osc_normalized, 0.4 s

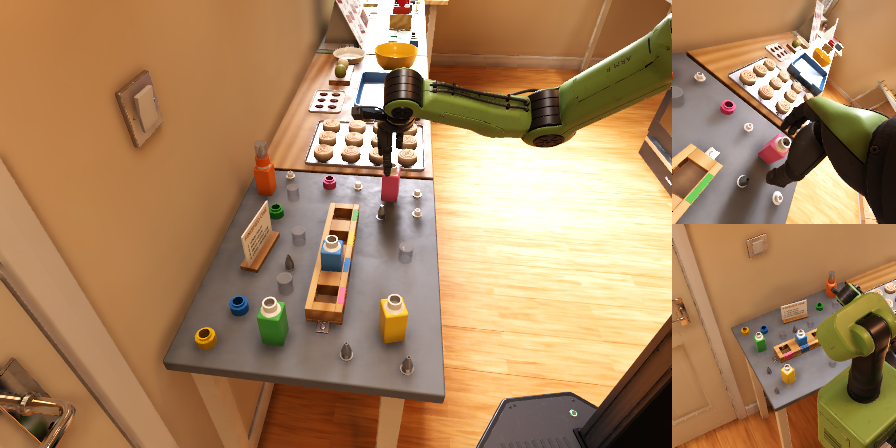R 450 -483 134, -1 3 -100, -13 -99 -3, 70, tips 15 4 125, 23 89 125, 6 89 125, -10 40 66. Base. Camera 633 327 657, -6 -75 -65, -99 10 -2

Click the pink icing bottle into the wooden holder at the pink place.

[-0.125, -0.185, -0.082, -0.043, -0.006, -0.366, -0.46, 0.000, 0.000, 0.000, 0.000, 0.000, 0.000, 0.000, 0.000, 0.000, 0.000, 0.000, 0.000, 0.000, 0.000, 0.000]
